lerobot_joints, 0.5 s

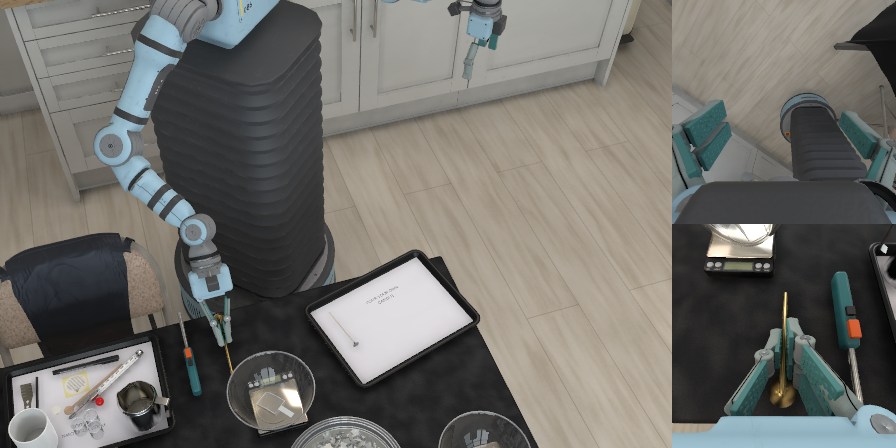R joints -19 45 82 2 -38 -112, 320 -575 31, 49 -49 -72, -70 -71 0, 4. L joints 70 0 45 0 -115 0, 553 212 287, 0 0 -100, 0 -100 0, 120. Torso joints 390. Camera 964 -1294 1490, -30 58 -76, 89 46 0
{"right_j1.pos": -18.9, "right_j2.pos": 45.1, "right_j3.pos": 82.2, "right_j4.pos": 2.4, "right_j5.pos": -37.8, "right_j6.pos": -111.8, "right_grip.pos": 3, "left_j1.pos": 69.6, "left_j2.pos": 0.0, "left_j3.pos": 45.4, "left_j4.pos": -0.1, "left_j5.pos": -115.1, "left_j6.pos": 0.0, "left_grip.pos": 100, "t1.pos": 389.8}

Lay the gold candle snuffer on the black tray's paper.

{"right_j1.pos": -20.1, "right_j2.pos": 46.8, "right_j3.pos": 84.6, "right_j4.pos": 3.3, "right_j5.pos": -39.3, "right_j6.pos": -110.6, "right_grip.pos": 0, "left_j1.pos": 69.5, "left_j2.pos": 0.0, "left_j3.pos": 45.6, "left_j4.pos": 0.0, "left_j5.pos": -115.1, "left_j6.pos": 0.0, "left_grip.pos": 100, "t1.pos": 389.8}
